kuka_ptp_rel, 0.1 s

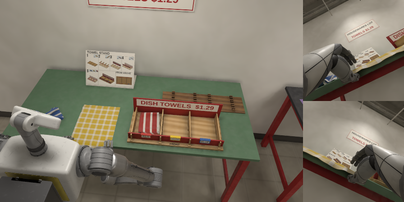R joints 16 41 -84 93 -90 -79 135, 464 -123 10, 89 20 -41, 42 0 91, 39, tips 14 21 134, 24 76 136, 6 76 135, -11 77 132. L joints 34 41 -110 93 -75 -97 139, 464 129 9, 88 -21 -42, -43 0 -90, 37, tips 14 -22 134, 24 -76 135, 7 -76 135, -11 -77 131. Torso joints 766. Base. Camera -453 -502 1363, 71 6 -70, 10 -99 1

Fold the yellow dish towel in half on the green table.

R: PTP_REL {A1 -0.08, A2 0.01, A3 -0.01, A4 0.23, A5 -0.03, A6 -0.04, A7 -0.22}
R: GRIP(30.5)
R: SET_thumb({thumb_x 0.2, thumb_y 1.2, thumb_z 0.0})
R: SET_index({index_x 0.0, index_y -2.2, index_z 0.0})
R: SET_middle({middle_x 0.0, middle_y -1.6, middle_z 0.0})
R: SET_ring({ring_x 0.0, ring_y -1.6, ring_z 0.0})
L: PTP_REL {A1 0.03, A2 0.06, A3 0.02, A4 0.25, A5 -0.02, A6 -0.01, A7 -0.19}
L: GRIP(30.7)
L: SET_index({index_x 0.0, index_y 1.4, index_z 0.0})
L: SET_middle({middle_x 0.0, middle_y 1.6, middle_z 0.0})
L: SET_ring({ring_x 0.0, ring_y 1.6, ring_z 0.0})
